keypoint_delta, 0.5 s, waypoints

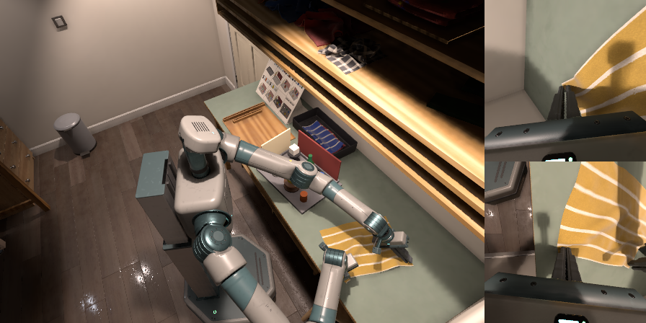R 286 1302 464, 29 95 11, 89 -31 33, 2. L 558 1298 521, 61 74 -29, -67 67 32, 6. Base. Camera 1318, -8 75 66, 99 11 0

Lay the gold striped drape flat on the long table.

R495512497484504493494503497 L501504500497504501504498498 B500500500
